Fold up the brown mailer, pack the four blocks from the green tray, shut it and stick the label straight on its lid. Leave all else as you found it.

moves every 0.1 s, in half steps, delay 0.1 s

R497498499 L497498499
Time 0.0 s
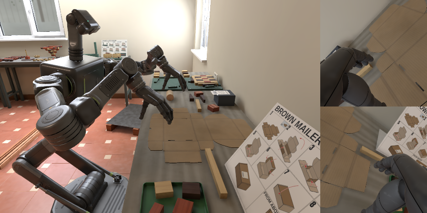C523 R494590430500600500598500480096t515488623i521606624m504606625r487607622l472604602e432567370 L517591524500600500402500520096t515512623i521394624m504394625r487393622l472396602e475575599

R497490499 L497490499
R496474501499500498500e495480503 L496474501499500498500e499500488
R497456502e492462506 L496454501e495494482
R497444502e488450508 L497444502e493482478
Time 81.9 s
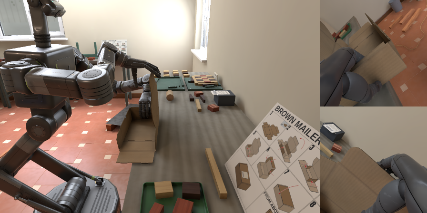C523 R483567486537593506591462516096t515488623i521604625m504606626r487607621l473603603e448548401 L473627512497597476514524596003t517460622i522442625m505442624r487442620l472442609e415605578

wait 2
Ri500504498
Ri500505498
Lt502470484i497526487l501502500
Ri500505498
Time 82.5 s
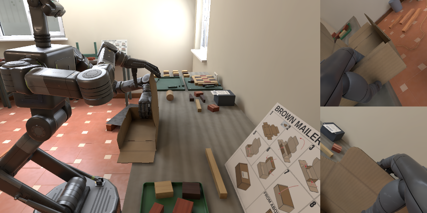C523 R483567486537593506591462516096t515488623i521605625m504606626r487607621l473603603e448548401 L473627512497597476514524596003t517460622i522442625m504443624r488443620l472443609e415605578

Ri500502499
Ri500501500
hold
L499496498499500506500t500474487i498522490r500501500
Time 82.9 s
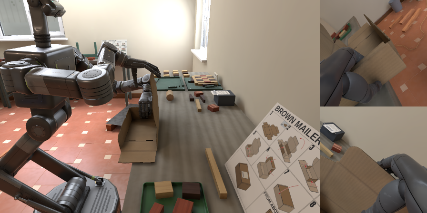C523 R483567486537593506591462516096t515488623i521605624m504606626r487607621l473603603e448548401 L473627512497597476514524596003t517460622i521442625m504443624r488443620l473443609e415605578

L503496501499504520500t499481492i499518492m501509495
L507496500498508533500t498486495i498516494m501507496r500500501
Ri500499500 L510496500498510540500t497488495i496513494m500506496l500501500
L508498502497508538500t497489496i497512495m500505497
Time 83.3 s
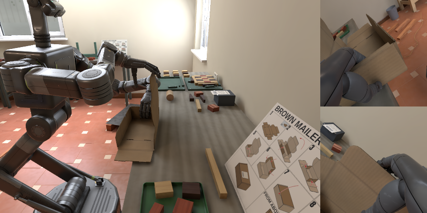C523 R483567486537593506591462516096t515488623i521607624m504606626r487607621l473603603e448548401 L473626513484596476514526596004t517461623i523442625m505443623r488443620l473443609e419603576

L506506501498506526500t498490497m500504498
L500512500500502510500t499491497
L497516499m500503498
R504498499 L496520501t499491498i500511496m500502499l499499500
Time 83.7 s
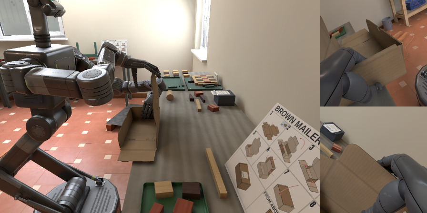C523 R483567486537593506591462516096t515488623i521606624m504606626r487607621l473603603e448548401 L474627513467591476514530595005t516463623i521443625m505444623r488443621l473444609e426600571

R536500500 L496526501t499492498
R567504498 L496530501
R581504498 Lt500489496i499507497m500499501l500501500
R581502498e501498504
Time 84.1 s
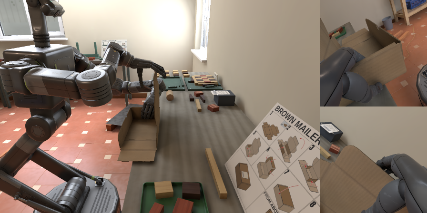C523 R492568486537593506591463516096t515488623i521606624m504606626r487607621l473603603e448549401 L474628513468592476514530594005t517463624i521443625m504444622r488443621l472443609e425600570

R581502498e503496508
R581502498e505498514 Lt499491497i500507498
R579508499e506504515
R581510498 L494524499
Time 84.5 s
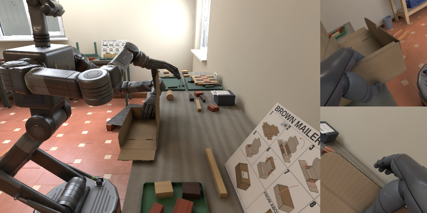C523 R509569486537593506592463516096t515487623i521606624m504606626r487607621l473603603e449549403 L474628513469592476515530594005t517462623i521441625m504442623r488443621l472444609e425601571

R579514499
R581514498 L494522499
R581516498t500502501 L493512500503498508500
R562510499 L493504500503500505500
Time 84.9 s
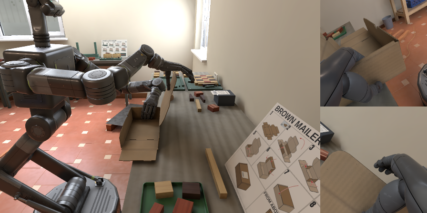C523 R525572486536593506592463516096t515485622i521606624m504606626r487607621l473603603e450550408 L475628513469592476514530594005t518461623i521441626m504442624r488443621l472444609e425601571

R493488500t500505502e499490496 L494494502502500503500
R421464498t500506502e491482465 L492486503501500502500
R386452488t500506502e486480451 L491488501
R389450472e483480446 L493492497
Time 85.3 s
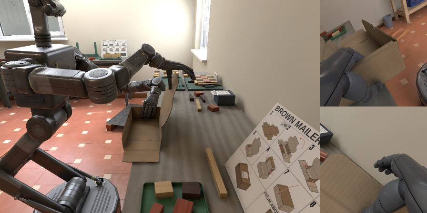C523 R521569486537593507591463516096t515488623i521606624m504606626r487607621l473603603e450549408 L474627513469592477514528595005t518462623i521441626m504442624r488443621l472444609e425601571

R423458434t500499500e473484429
R455462398e460488409 Lt499490497i499509497m500502500l500501500
R473468378499498503500t500498499e446494396
R472476377499494503500e436494399
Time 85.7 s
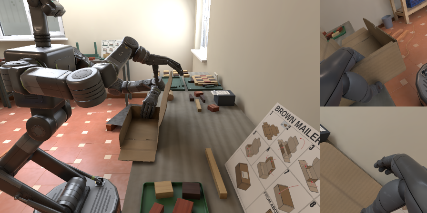C523 R508560471538592507591462516096t515488623i521606624m504606626r487607621l473603603e445546393 L474626513469592477514528595005t517462623i521441626m504443624r488443621l472445609e425601571

R465496381498486504500
R457518387496476505500
R452530387495468506500
R452534390495466506500
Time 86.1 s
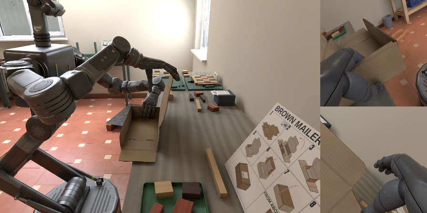C523 R500561446534594509589465528096t515488623i521606624m504606626r487607621l473603603e429547370 L474626513469592477514528595005t517462623i521441626m504443624r488443621l472445609e425600571

R452536390496466508500
R454536393496466508500
R457542398495464506500
R466554407495462506500
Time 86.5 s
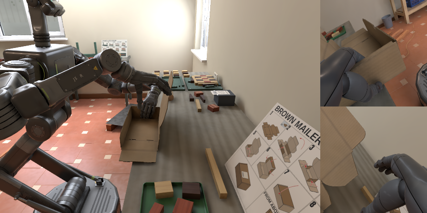C523 R491569423527595514581470550096t515488623i521606624m504606626r487607621l473603603e405549354 L474626512469592477514528595005t517462623i521441626m504443624r488443621l472445609e425600571

R485580432496460508500
R507604461494456509500
R520618479493454507500e536532514
R523620484493456507500e549536522 L499498503499500498500
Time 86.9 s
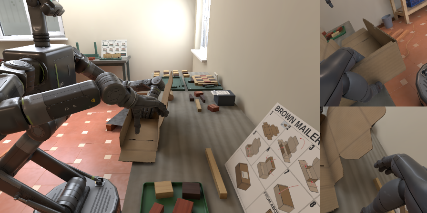C523 R489588410517597517564476573096t515488623i521606624m504606626r487607621l473603603e396552351 L474626512469592477514528595005t517462623i521441626m504443624r488443621l472445609e425600571

R521616485493456507500
R515606487495460506500
R509566492497474502500
hold
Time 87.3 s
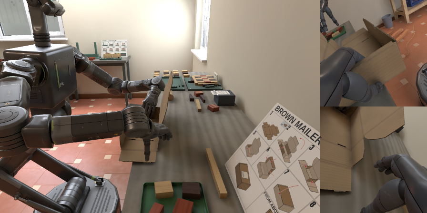C523 R493611407507598517542482589096t515488623i521606624m504606626r487607621l473603603e407561357 L474626513469592477514528595005t517462623i521441626m504443624r488443621l472445609e424600572

R498498501
R497496502
hold
hold
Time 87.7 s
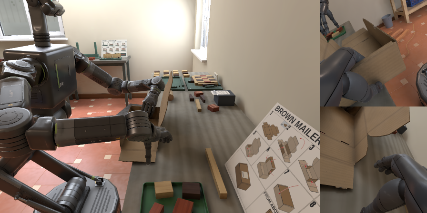C523 R493612407507598517540482590096t515488623i521606624m504606626r487607621l473603603e409563358 L474626513469592477514528595005t517462623i521441626m504443624r488443621l472445609e424600572

R499496503 L501498502
R499494503
L499498503
R498496504
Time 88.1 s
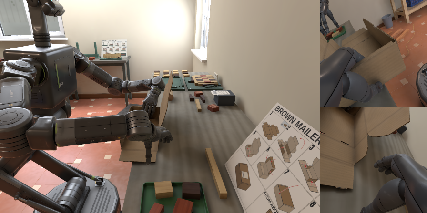C523 R494612407507598516540482590096t515488623i521606624m504606626r487607621l473603603e409562358 L474626513469592477514528595005t517462623i521441626m504443624r488443621l472445609e425600571

L499498503
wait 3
Rt502500500i500501500 Lt500489496i500508498
Rt528517502i501510496m500507499r500502500
Rt554548493i503519490m500519496r499511496l498504497
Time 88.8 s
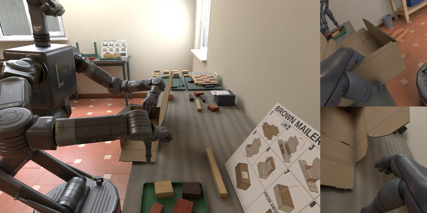C523 R493612407507598516540482590096t516488623i521606624m504606626r487607621l473603603e409562358 L474626513469592477514528595005t517462623i521441626m504443624r488443621l472445609e425600571

Rt556577473i505531478m500530490r498517493l495507495
Rt524589455i505528477m500536481r496532480l491514489
Rt490571459m500523485r496524484l489518483
Rm500511491l492514486
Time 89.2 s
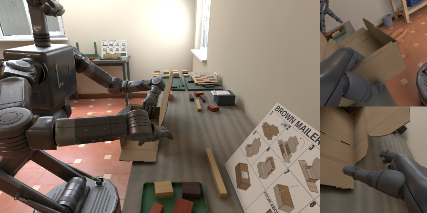C523 R493612407507598516540482590060t580562599i526637604m504638616r485627613l468608600e409562358 L474626513469592477514528595005t517462623i521441626m504443624r488443621l472445609e425600571

Rt484516491m500507493r499507493
Rt490506497
Rr500503496 Lt500493498i500505499
Rr500501498 Lt500499500i500501500m500501500
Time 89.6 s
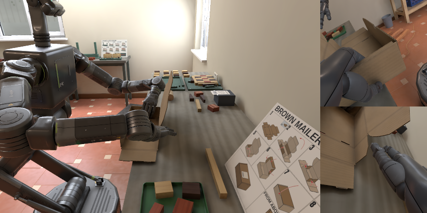C523 R493612407507598516540482590031t560601575i527643597m504651604r482643600l461620589e409562358 L474626513469592477514528595005t517462623i521441626m504443624r488443621l472445609e425600571

Rr500500499 Lt500501500i500499500m500499500r500499500l500499500
Lt500501500i500498500m500498500r500498500l500498500
Lt500501500i500498500m500497500r500497500l500497500
Lt500502500i500498500m500497500r500497500l500497500
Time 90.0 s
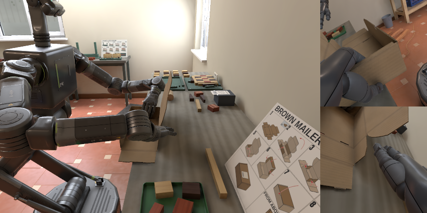C523 R493612407507598516540482590030t555604574i527643597m504653602r482645597l461620589e409562358 L474626513469592477514528595009t518464624i521439626m504442624r488442621l472444609e425600571

Lt499508500i500492499m500492500r500492500l500493500
Lt498514500i500488499m500487501r500489500l500482500
Lt498518500i500485499m500483501r500483501l500483501
Lt499519501i500484500m500482501r500486501l500481500
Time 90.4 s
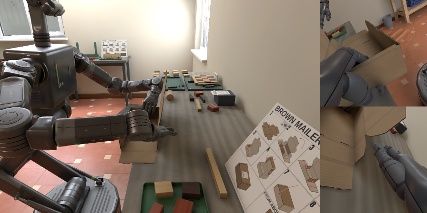C523 R493612407507598516540482590030t555604574i527643597m504653602r482645597l461620589e409562358 L474626513469592477514528595024t517472624i521432626m504433625r488434621l472435610e425600571

Lt499518500i500484500m500482500r500485501l501484499
Lm500489500r499487500
hold
Lt500504500
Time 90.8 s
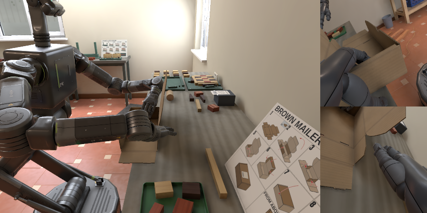C523 R493612407507598516540482590030t555604574i527643597m504653602r482645597l461620589e409562358 L474626513469592477514528595065t515492624i521413626m504412625r488415622l472413609e425600571

Lt500504500
Ll500499500
hold
Ll500499500
L497486502t499503500l500498499
L497454502
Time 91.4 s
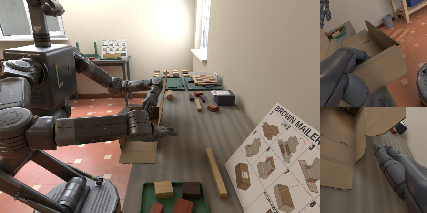C523 R493612407507598516540482590030t555604574i527643597m504653602r482645597l461620589e409562358 L474626513469592477514528595069t515495624i521411625m504411625r487411622l473410609e425600571

R498496501 L500422500t500501500
L499410496502500496500t500499500
L497416485506496491500t500498500
L496436466514490481500
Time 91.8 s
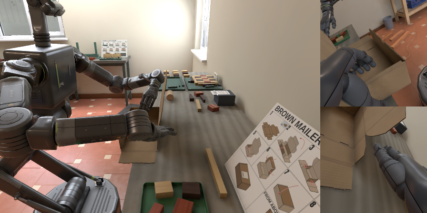C523 R493612407507598516540482590030t555604574i527643597m504653602r482645597l461620589e409562358 L474616513470593477514528595071t515498624i521411625m504411625r487411622l473412609e427597573

L497460449520486472500
L495490443521484467500
L496514445521484467500
Rl499502497 L497540449520484469500
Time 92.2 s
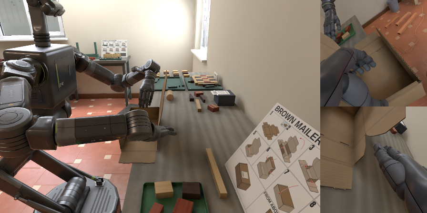C523 R493612407507598516540482590030t555604574i527643597m504653602r482645597l461620589e409562358 L475605503489599489509512599070t515496624i521411625m504411625r487411622l473412609e429595572

L498560458515488475500
L497576478507494486500
L497570495
L498542504
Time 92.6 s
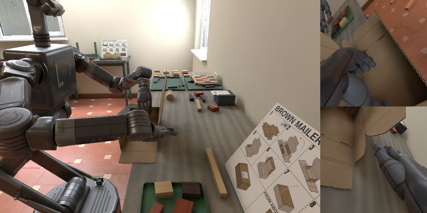C523 R493612407507598516540482590030t555604574i527643597m504653602r482645597l460620589e409562358 L475615495506600500502500600070t515496624i521411625m504411625r487411622l473412609e427599570

L499512503500500500500
hold
hold
hold
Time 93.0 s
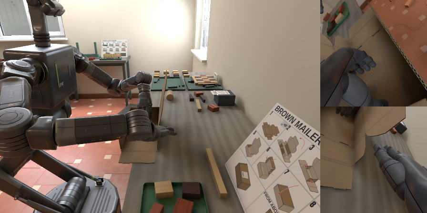C523 R494612407507598516540482590030t555604574i527643597m504653602r482645597l460620589e409562358 L475622495507600500502500600070t515496624i521411625m504411625r487411622l473412609e425601570

Re501508502
Re499524506
Re498534508
Re500538510
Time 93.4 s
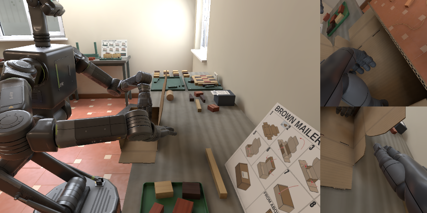C523 R494612407507598516540482590030t555604574i527643597m504653602r482645597l460620589e409564358 L475622495507600500502500600070t515496624i521411625m504411625r487411622l473412609e425601570

Re499540513
Re500542514
Re502542518
Re502544521
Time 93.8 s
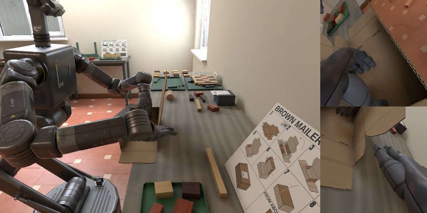C523 R493612407507598516540482590030t555604574i527643597m504653602r482645597l460620589e408573361 L475622495507600500502500600070t515496624i521411625m504411625r487411622l473412609e425601570

Re504544524
Re506544527
Re509544530
Re509544535
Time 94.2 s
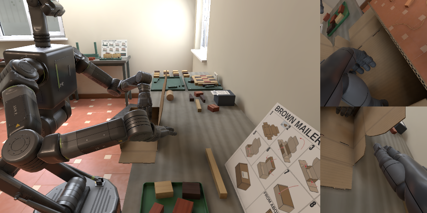C523 R493612407507598517540482590030t555604574i527643597m504653602r482645597l460620588e409582365 L475622495507600500502500600070t515496624i521411625m504411625r487411622l473412609e425601570

Re511544538
R499498503e513542540
R510524508500498500500e518536541 L496512501
R523558516502492499500e523526540 L492528498
